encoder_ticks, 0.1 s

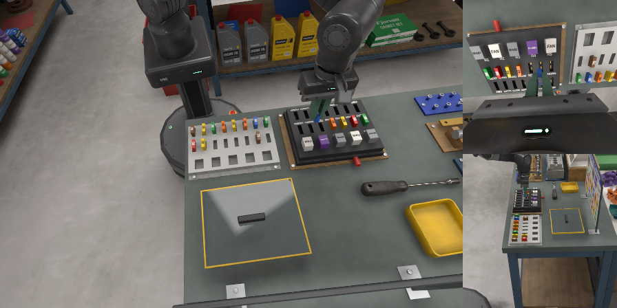R joints -39 50 64 0 67 46, 571 332 100, 0 -1 -100, -12 -99 1, 8. Torso joints 471. Base. Camera 926 81 588, -52 3 -86, 21 97 -9
1602,2613,2776,2045,2806,2573,8,471,0,0,2048

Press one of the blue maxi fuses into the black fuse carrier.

1587,2645,2746,2047,2801,2587,0,471,0,0,2048
